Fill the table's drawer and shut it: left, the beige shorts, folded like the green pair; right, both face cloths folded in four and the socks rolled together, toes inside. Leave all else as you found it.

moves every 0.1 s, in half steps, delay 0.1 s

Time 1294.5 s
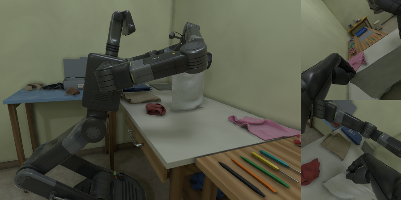C515 R535516504503600502458500591000t516540626i522554626m506552627r489543620l473549609e537498412 L584516528513595472459531586000t514454623i522450625m504454624r487453622l472451610e500503577

R482528529e503512521 L482530529504500502500
R483528527e503512521 L483526527504500502500
R486530526 L486528526505500502500
R487526525 L487524523
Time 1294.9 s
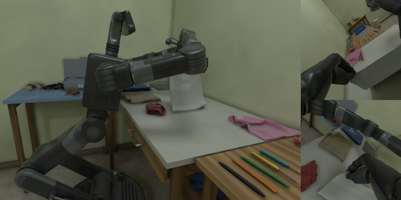C515 R531523511503600501458500591000t516540626i522554626m506552627r489543620l473549609e538500416 L581523534512596474459528587000t514454623i522450625m504454624r487453622l472451610e496506582

R486526522 L487524523504502502500
R486524522 L486524522
R486524522 L487524523504500500500
R486524522 L488524521
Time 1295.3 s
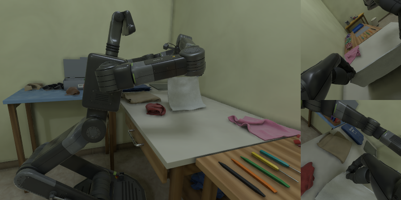C515 R529528516503600501458500591000t516540626i522554626m506552627r489543620l473549609e538502420 L578528540511597476459526588000t514454623i522450625m504454624r487453622l472451610e494509585

R488524521 L488522521504500502500e489504510
R488524521 L486522520
R488522521 L486520520504500502500
R486522520 L486524520504500502500
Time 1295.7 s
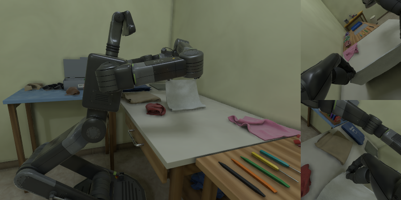C515 R527534521503600501458500591000t516540626i522554626m506552627r489543620l473549609e538505424 L576534545510597478459524588000t514454623i522450625m504454624r487453622l472451610e491511588

R486522520e498504519 L489522519504500502500
R487522518 L489522519504500502500
R490520517 L489520519
R491512511 L492512512502500501500
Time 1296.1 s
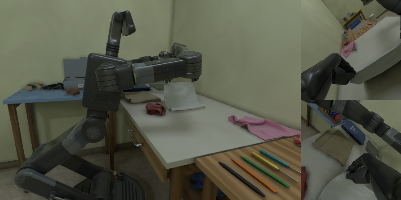C515 R524539526503600501458500591000t516540626i522554626m506552627r489543620l473549609e538506428 L574539549509598481459521589000t514454623i522450625m504454624r487453622l472451610e488513590

hold
hold
hold
R499498497
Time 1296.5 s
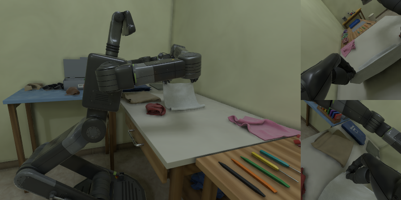C515 R524540527503600502458500591000t516540626i522554626m506552627r489543620l473549609e538507429 L573540551508598481459521589000t514454623i522450625m504454624r487453622l472451610e488513591

hold
hold
hold
hold
hold
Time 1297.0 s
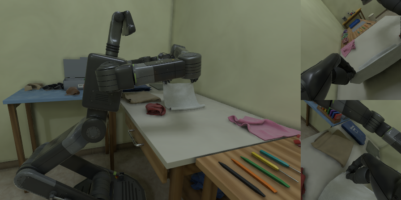C515 R524540527503600502458500591000t516540626i522554626m506552627r489543620l473549609e538507430 L573540551508598481459521589000t514454623i522450625m504454624r487453622l472451610e488513591

hold
R498498505 L498498505
R495498515 L495498515
R494498519 L493498521
R494498519 L494496519
R494496519e493490521 L494496517
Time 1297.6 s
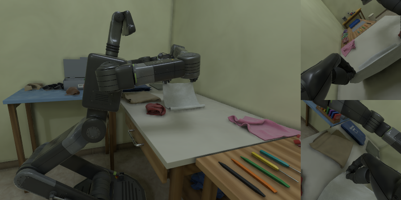C515 R523540530503600501458500591000t516540626i522554626m506552627r489543620l473549609e537507432 L573540553509598481459521589000t514454623i522450625m504454624r487453622l472451610e487514592

R494496519e491482524 L496496518
R494496519e491484520 L495498520
R495498520e492490523 L494500519
R496498518e491486524 L494498519
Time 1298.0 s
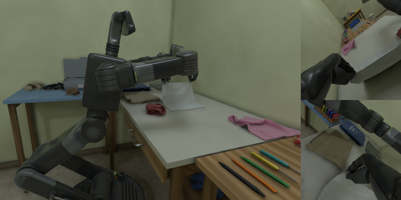C515 R522540534503600501458500591000t516540626i522554626m506552627r489543620l473549609e536504436 L572540558509598481459521589000t514454623i522450625m504454624r487453622l472451610e486514592

R495498515e491484520 L494498517
R495496511 L497494512
hold
hold
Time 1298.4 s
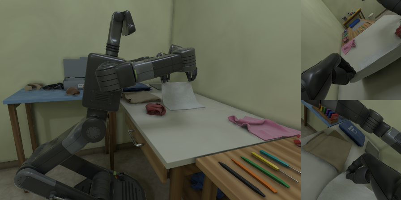C515 R522540538503600501458500591000t516540626i522554626m506552627r489543620l473549609e534501440 L571540562509598481459521589000t514454623i522450625m504454624r487453622l472451610e485514593

hold
R497498497
hold
R500498491 L500500491
R503500484497502501500 L505502480503500499500
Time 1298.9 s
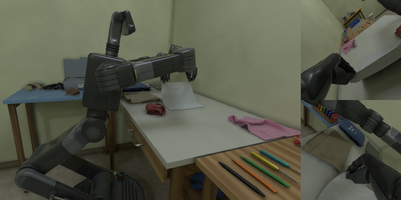C515 R522540538503600502458500591000t516540626i522554626m506552627r489543620l473549609e534501440 L571540562508598481459521589000t514454623i522450625m504454624r487453622l472451610e485514593

R506504476 L509504471504500502500
R508506473497502501500 L510506467504502502500
R508508473497500501500 L510508469504502502500
R507510475495500502500 L508510468504500500500
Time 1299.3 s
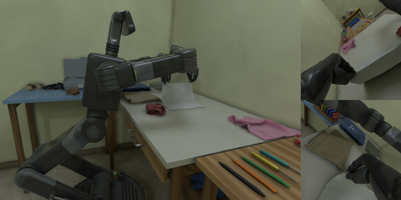C515 R523541534503600500459501591000t516540626i522554626m506552627r489543620l473549609e535502436 L573541557508598483459519589000t514454623i522450625m504454624r487453622l472451610e488514591

R504512476 L507512470504500500500e510496492
R504512476497502501500 L508514468
R507514475497502501500 L510512469504502502500
R508516473497502501500 L510516467
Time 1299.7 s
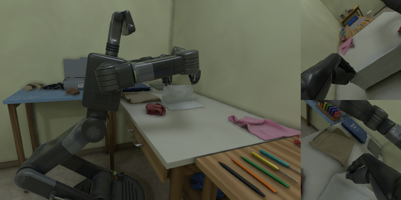C515 R525544530502600498459503591000t516540626i522554626m506552627r489543620l473549609e536503433 L575544551507599485459516590000t514454623i522450625m504454624r487453622l472451610e490514589

R508518473498502499500 L510518469504500502500
R505522474498502499500 L508522468506500501500
R504524476e505506480 L508524468506502501500
R505526474496500498500 L510526467504502500500
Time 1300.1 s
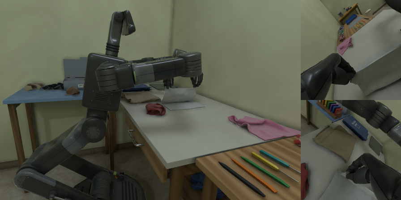C515 R527548524502600496460504592000t516540626i522554626m506552627r489543620l473549609e538506428 L578549545505599488460513591000t514454623i522450625m504454624r487453622l472451610e493515587

R507528475 L510528469504502502500
R506528476498502499500 L509526471505500502500
R504528476498502499500 L508526473505500502500
R506526476 L508526473e516502483
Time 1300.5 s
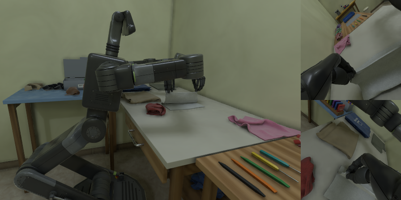C515 R529554520502600494461506592000t516540626i522554626m506552627r489543620l473549609e539507424 L580555539504600492461509591000t514454623i522450625m504454624r487453622l472451610e497516584

R505526480498500499500 L507526475504502500500
R505526480498502499500 L506524476504502500500
R503528479498502499500 L506526476505500502500
R504528482 L505528478505500502500
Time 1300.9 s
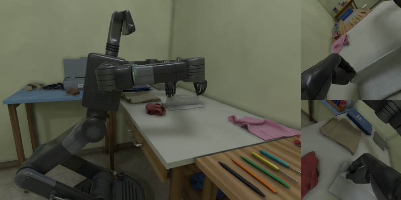C515 R530560516503600493461508592000t516540626i522554626m506552627r489543620l473549609e539510420 L582561535503600494462506592000t514454623i522450625m504454624r487453622l472451610e500517581

R504526482498500499500 L505528478
R504526482 L505526478504500500500
R502522486 L503520484504500500500
L500508489
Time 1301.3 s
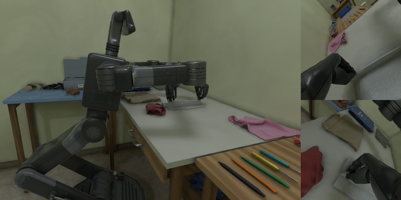C515 R531567512503600492462509592000t516540626i522554626m506552627r489543620l473549609e540513417 L583567531501600497461503592000t514454623i522450625m504454624r487453622l472451610e502519578

L499500497
hold
hold
R496476505 L497474507498500499500
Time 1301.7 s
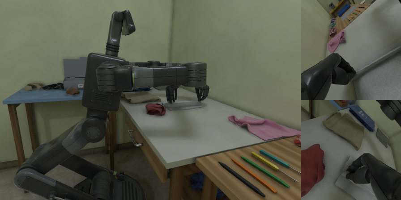C515 R532568511503600492462509592000t516540626i522554626m506552627r489543620l473549609e540514417 L584569530501600499462502592000t514454623i522450625m504454624r487453622l472451610e503520577

R492452512504500502500e498476510 L493452516496500498500
R489440519506500501500 L489440524495500498500
R487446523 L486446526495500498500
R489450524504500502500 L489450530495500498500e487482514
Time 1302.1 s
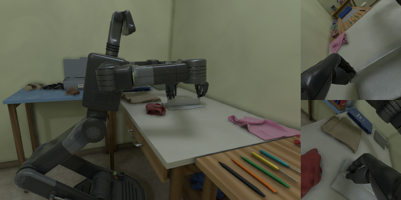C515 R531561514503600494462507592000t516540626i522554626m506552627r489543620l473549609e540510418 L583561533502600496462504592000t514454623i522450625m504454624r487453622l472451610e501518579

R490454526505498502500 L488452532494498499500
R489456530 L485454537492498499500
R484456535 L484456541493500497500
R482456540 L482456549493500497500
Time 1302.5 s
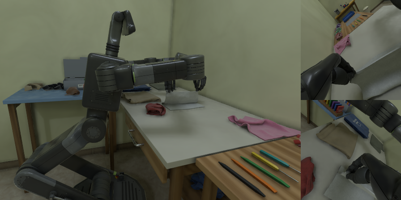C515 R529552520502600496461504592000t516540626i522554626m506552627r489543620l473549609e539507423 L580552539503600491461510592000t514454623i522450625m504454624r487453622l472451610e497515583

R481460542 L480460548493500497500
R482470540e486476544 L480470548493500497500
R483478536e487482543 L481478546495500498500
R486488535 L483488543495500498500e487498514
